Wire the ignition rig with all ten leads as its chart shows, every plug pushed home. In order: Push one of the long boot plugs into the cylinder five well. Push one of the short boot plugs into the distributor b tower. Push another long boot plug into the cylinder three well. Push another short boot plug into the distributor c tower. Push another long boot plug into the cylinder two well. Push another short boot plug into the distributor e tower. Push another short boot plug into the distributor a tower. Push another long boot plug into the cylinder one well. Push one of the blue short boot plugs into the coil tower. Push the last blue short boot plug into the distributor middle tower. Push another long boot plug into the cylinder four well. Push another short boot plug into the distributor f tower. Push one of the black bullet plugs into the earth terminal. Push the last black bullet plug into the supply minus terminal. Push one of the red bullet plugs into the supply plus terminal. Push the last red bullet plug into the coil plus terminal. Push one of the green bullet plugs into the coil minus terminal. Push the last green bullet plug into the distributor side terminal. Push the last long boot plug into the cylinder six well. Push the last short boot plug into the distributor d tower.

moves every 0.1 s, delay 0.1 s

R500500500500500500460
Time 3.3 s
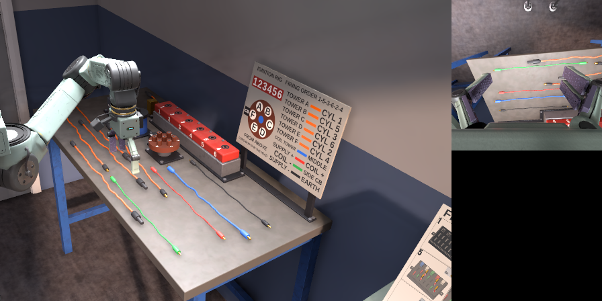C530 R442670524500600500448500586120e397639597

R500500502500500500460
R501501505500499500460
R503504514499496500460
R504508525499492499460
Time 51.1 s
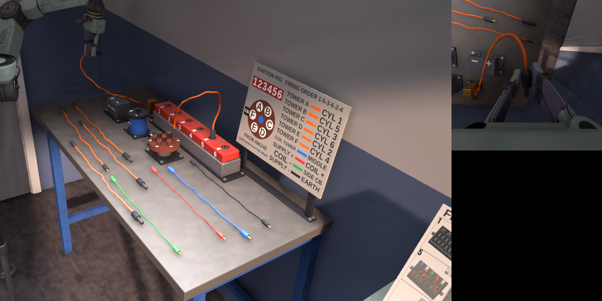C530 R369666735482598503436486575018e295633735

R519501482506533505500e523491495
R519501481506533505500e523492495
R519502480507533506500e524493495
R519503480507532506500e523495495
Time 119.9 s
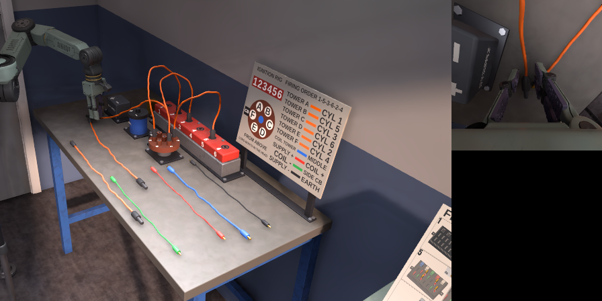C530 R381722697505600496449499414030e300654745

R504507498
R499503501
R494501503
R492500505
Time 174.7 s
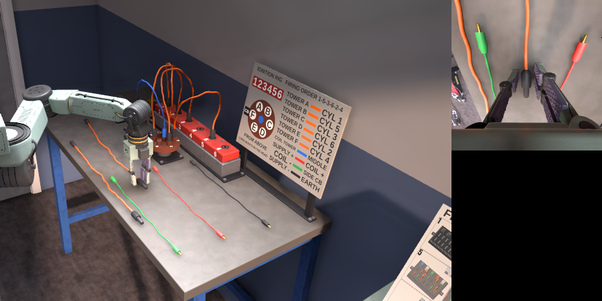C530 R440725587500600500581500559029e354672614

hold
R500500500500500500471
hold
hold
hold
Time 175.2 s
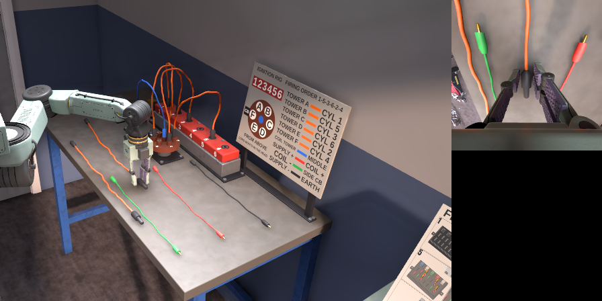C530 R440725587500600500581500559019e354672614

hold
hold
hold
hold
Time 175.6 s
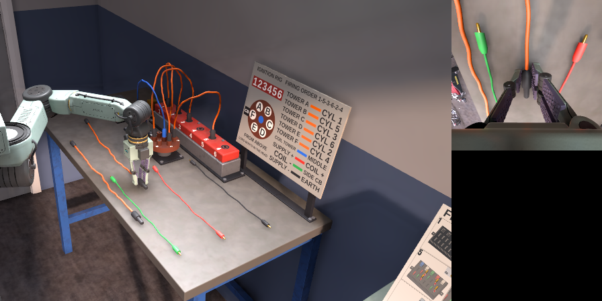C530 R440725587500600500580500559018e354672614

R500496500
R500491500
R501481501501500500500
R503472504504501499500
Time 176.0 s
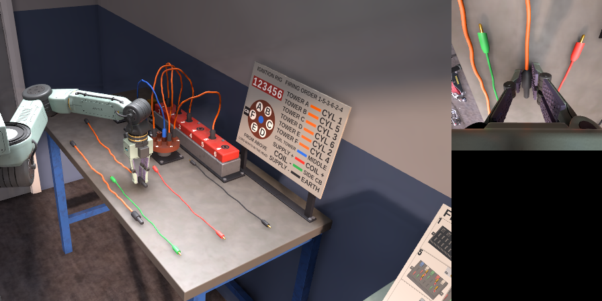C530 R440721587500600501581499559018e354670614

R507466510513506496500e504472496
R512464515523510492500e502465494
R516463520529511491500
R517467523530510492500
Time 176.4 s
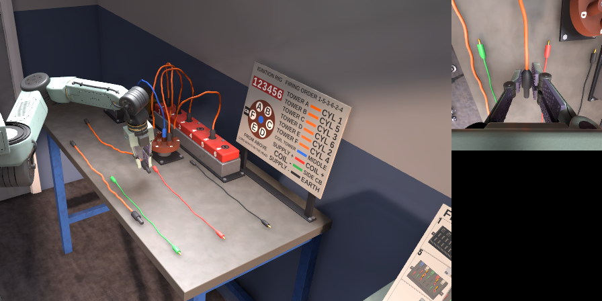C530 R445706593510596528586477547018e356657612

R518469525530510493500
R518470524530510494500
R517471521531510496500e506469489
R516472519531510497500e508479492
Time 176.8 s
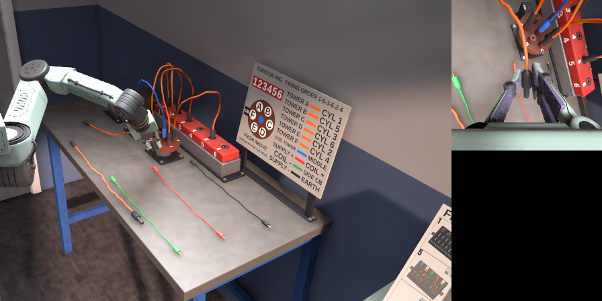C530 R452694603523574563588457519018e358645608

R514473516531511499500e509489495
R512474514531511501500e509497499
R512477511532510503500e512499500
R515481508531509504500e516503502
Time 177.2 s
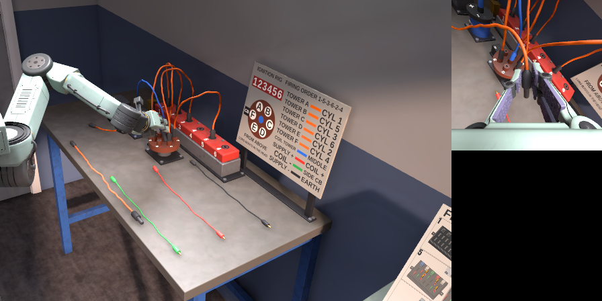C530 R457683609534541585589457485018e363643607

R520489505530508507500e525505501
R527498504529507511500e535503498
R535510507527503514500e547509497
R539519513523498515500e554517496
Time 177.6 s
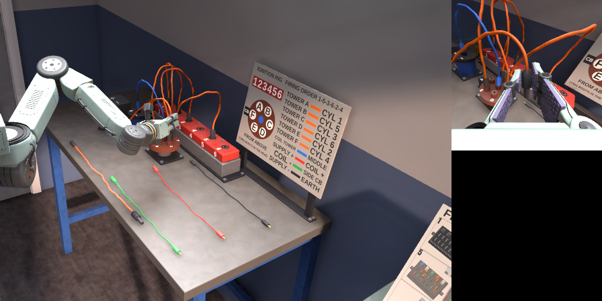C530 R468681612538510592592482464018e377645607

R539525527515496513500
R534523541508496508500
R526515552503498504500
R521507554
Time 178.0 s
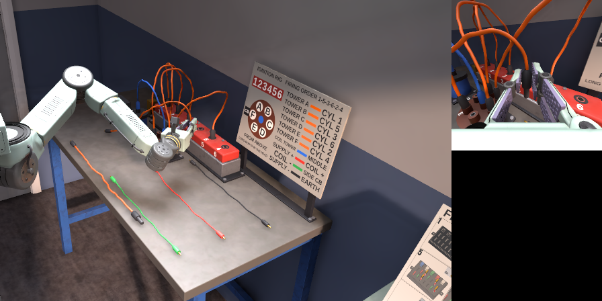C530 R482690627532499595595500468018e390652606

R516503548499500500500
R511502535
R507501523
R504500514
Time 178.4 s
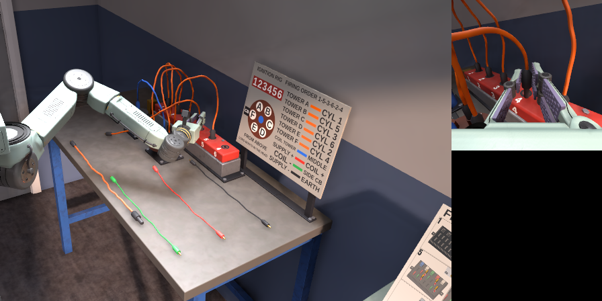C530 R487691643532500595595501468018e388654608

R502500509
R502500507
R501500505
hold
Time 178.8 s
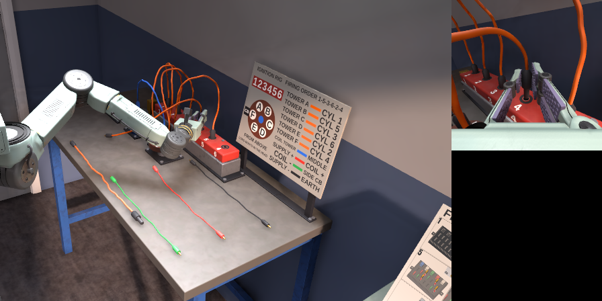C530 R488691646532500595595500468018e388655608

hold
hold
hold
R500502500
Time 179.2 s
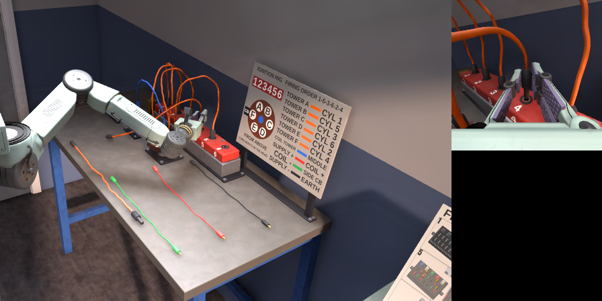C530 R488691646532500595595500468018e388655608

R500505501
R500507501501500500500
R500507500
R500507500e503501499
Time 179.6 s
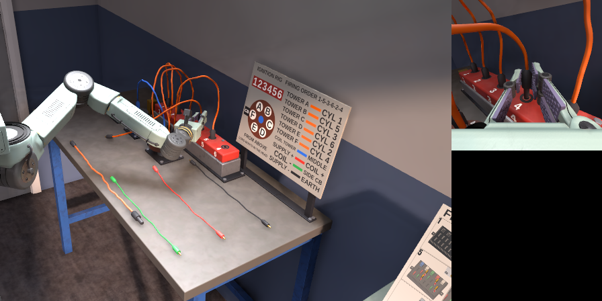C530 R488693646532499595595500468018e389656608

R500506500
R500504500
hold
hold
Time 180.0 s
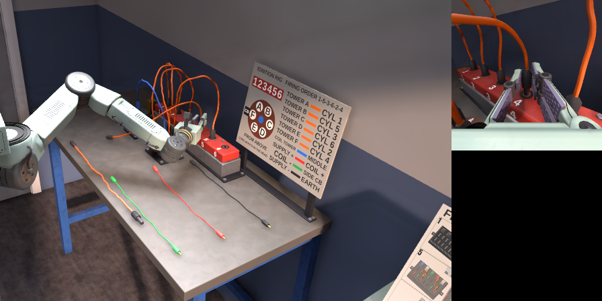C530 R488695646532499595595500468018e389656608

hold
R500505500
R500510500
R500514500
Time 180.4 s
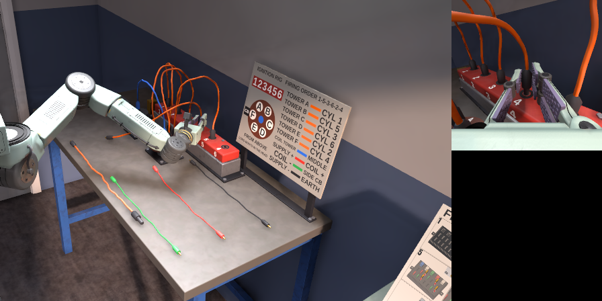C530 R488696646532499595595500468018e390658608

R500517500
R500517500
R500520500
R500517500
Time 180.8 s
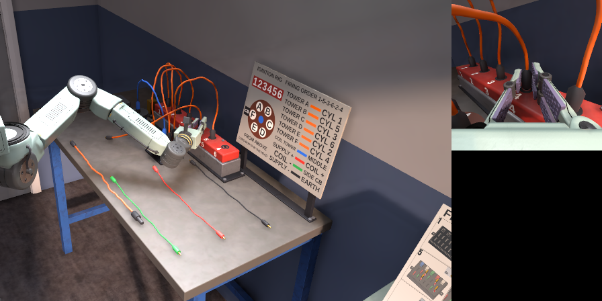C530 R488700646532497595595500468018e391661608

hold
hold
R500507500
R500503500
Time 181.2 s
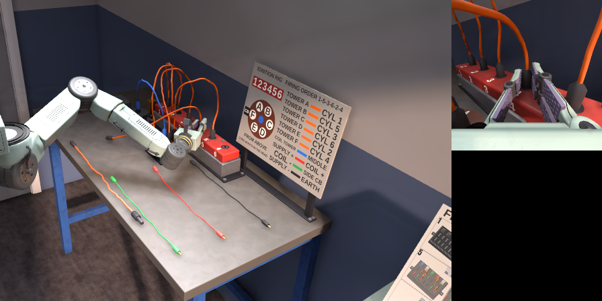C530 R488700646532497595595500468018e391661609

R500501500
R500499500
hold
hold
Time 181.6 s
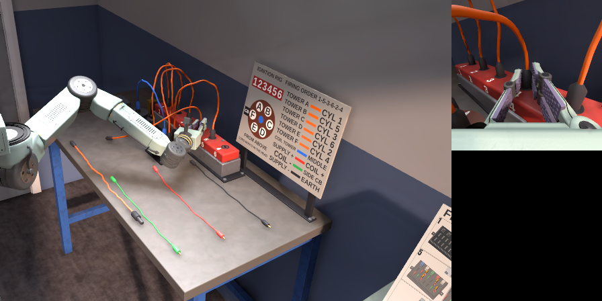C530 R488700646532499595595500468018e390660609

R500499499500500500510
R500500499500500500509
hold
hold
